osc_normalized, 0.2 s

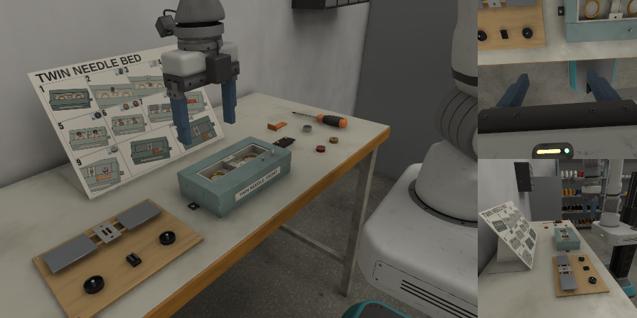R 394 311 1022, 0 0 -100, -2 -100 0, 88. Base. Camera 38 640 1229, 58 -65 -49, -76 -65 -4

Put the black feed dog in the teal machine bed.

[0.075, 0.217, -0.170, -0.013, 0.003, -0.013, 0.13, 0.000, 0.000, 0.000]
